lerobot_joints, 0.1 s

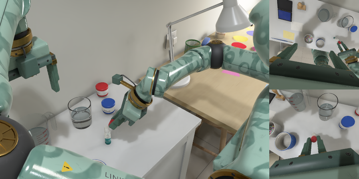R joints 91 16 -85 108 76 -90 -95, 529 54 100, 48 33 -81, 57 -82 0, 20. L joints 144 41 -112 81 163 -126 81, 540 279 325, 0 0 -100, 0 -100 0, 110. Torso joints 231. Camera 85 444 676, 54 -59 -60, -73 -68 0
{"right_j1.pos": 90.9, "right_j2.pos": 16.3, "right_j3.pos": -84.6, "right_j4.pos": 107.8, "right_j5.pos": 76.1, "right_j6.pos": -90.2, "right_j7.pos": -95.0, "right_grip.pos": 18, "left_j1.pos": 143.6, "left_j2.pos": 40.8, "left_j3.pos": -112.1, "left_j4.pos": 80.6, "left_j5.pos": 162.7, "left_j6.pos": -125.6, "left_j7.pos": 80.9, "left_grip.pos": 100, "t1.pos": 230.6}

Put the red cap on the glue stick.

{"right_j1.pos": 90.5, "right_j2.pos": 15.1, "right_j3.pos": -84.5, "right_j4.pos": 105.2, "right_j5.pos": 75.3, "right_j6.pos": -89.0, "right_j7.pos": -96.6, "right_grip.pos": 9, "left_j1.pos": 143.6, "left_j2.pos": 40.8, "left_j3.pos": -112.1, "left_j4.pos": 80.6, "left_j5.pos": 162.7, "left_j6.pos": -125.6, "left_j7.pos": 80.9, "left_grip.pos": 100, "t1.pos": 230.6}
